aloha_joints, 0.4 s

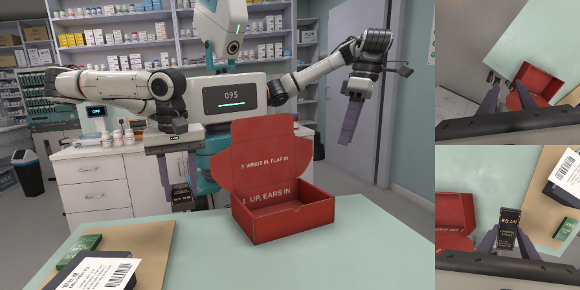R joints 116 53 -111 109 -69 90 59, 397 -248 995, -14 1 -99, -12 -99 1, 51. L joints 130 50 -121 100 -52 84 75, 425 228 1061, -11 -20 -97, 56 -82 11, 46. Torso joints 363. Base. Camera 938 -318 1242, -92 29 -24, 32 94 -9
[2.278, 0.871, -2.120, 1.740, -0.916, 1.475, 1.302, 0.36, 2.029, 0.918, -1.941, 1.897, -1.196, 1.564, 1.036, 0.40, 0.363, 0.000, 0.000, 0.000]

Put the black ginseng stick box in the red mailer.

[2.278, 0.872, -2.119, 1.739, -0.915, 1.475, 1.301, 0.36, 1.970, 0.617, -1.876, 1.752, -1.142, 1.511, 1.136, 0.37, 0.363, 0.000, 0.000, 0.000]
